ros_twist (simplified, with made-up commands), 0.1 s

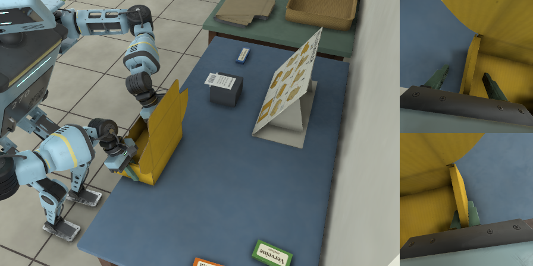R 591 -124 804, 42 -1 -91, -2 -100 0, 10. L 597 110 811, 43 -1 -90, -2 -100 0, 79. Base. Camera 1040 -701 1755, -24 64 -73, 94 35 -1

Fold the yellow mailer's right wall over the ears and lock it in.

right_twist: {linear: {x: 0.000, y: 0.000, z: 0.000}, angular: {x: 0.00, y: 0.00, z: 0.00}}
right_gripper: {position: 0.009}
left_twist: {linear: {x: 0.000, y: 0.000, z: 0.000}, angular: {x: 0.00, y: 0.00, z: 0.00}}
left_gripper: {position: 0.076}
cmd_vel: {linear: {x: 0.000, y: 0.000}, angular: {z: 0.00}}
